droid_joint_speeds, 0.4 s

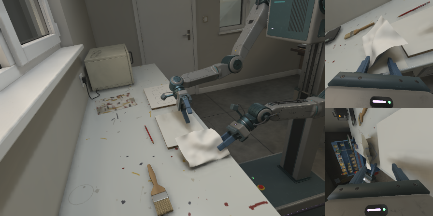R joints 39 -13 49 50 -82 3, 692 89 79, 0 87 -50, 0 -50 -87, 76. L joints 0 5 97 1 -38 -22, 632 281 28, 86 3 -51, -20 -90 -39, 51. Torso joints 915. Camera 949 892 565, -15 -88 -45, -97 22 -11

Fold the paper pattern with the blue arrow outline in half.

[0.00, 0.00, -0.01, 0.00, 0.00, 0.00, 0.31, 0.03, 0.09, -0.03, 0.27, -0.08, 0.18, 0.51, 0.000]
